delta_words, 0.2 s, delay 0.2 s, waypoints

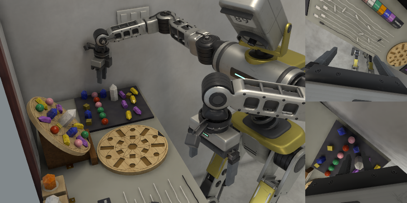R -260 815 1405, -11 99 5, 35 0 94, 31. L 118 598 609, 0 100 0, -60 0 80, 110. Base. Camera 1728, -2 56 83, 100 3 0

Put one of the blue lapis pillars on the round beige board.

R left 2 down 31 away 2 tipleft 1 L right 1 near 1 B500500500
